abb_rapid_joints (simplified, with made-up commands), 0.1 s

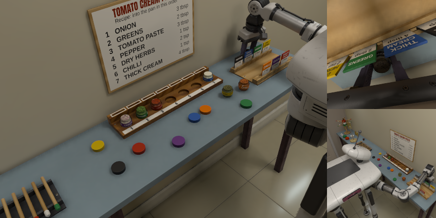R joints 80 94 -76 87 91 -97 17, 718 -338 748, 14 -2 -99, 17 99 0, 40. Torso joints 365. Base. Camera 16 618 1379, 65 -43 -63, -61 -79 -8
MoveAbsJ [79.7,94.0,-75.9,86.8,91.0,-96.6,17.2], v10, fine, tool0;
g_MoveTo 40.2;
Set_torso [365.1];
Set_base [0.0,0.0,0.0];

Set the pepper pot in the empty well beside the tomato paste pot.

MoveAbsJ [79.6,94.2,-75.7,86.7,91.2,-96.8,17.2], v10, fine, tool0;
g_MoveTo 1.0;
Set_base [0.0,0.1,0.0];
